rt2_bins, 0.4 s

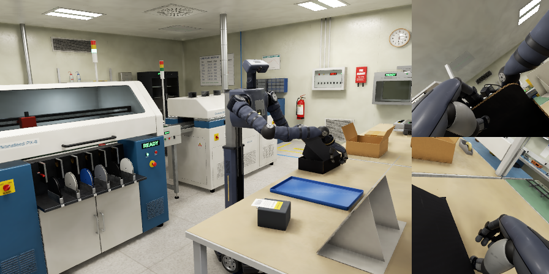R 661 -22 914, -10 14 -99, 83 56 0, 27, tips 15 26 125, 21 68 125, 4 68 125, -13 68 122, -27 70 110. L 471 -13 1051, 90 -9 -43, -43 5 -90, 13, tips 15 -32 124, 21 -61 125, 4 -59 125, -13 -60 122, -28 -59 110. Base. Camera 1191 -1885 1428, -63 75 -19, 77 64 -3

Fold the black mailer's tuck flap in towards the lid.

0 128 128 128 128 128 128 183 128 128 128 128 128 128 128 128 128 128 128 128 128 128 128 131 127 130 124 100 128 255 128 124 128 128 133 128 128 133 128 128 134 128 129 130 127 128 128 128
